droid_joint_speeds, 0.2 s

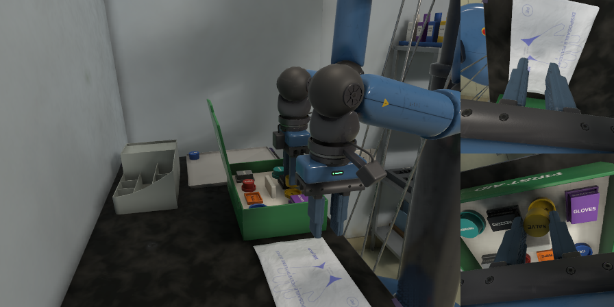R joints -43 -1 103 -1 -102 44, 335 20 92, 0 -1 -100, 1 100 -1, 33. L joints 13 -9 116 0 -107 -104, 367 283 121, 0 0 -100, 100 -2 0, 26. Torso joints 744. Base. Camera 581 717 432, -13 -93 -35, -99 16 -5

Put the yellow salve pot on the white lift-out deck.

[-0.06, 0.05, -0.17, 0.00, 0.12, 0.06, 0.67, 0.00, 0.00, 0.00, 0.00, 0.00, 0.00, 0.73, 0.000, 0.000, 0.000, 0.00]
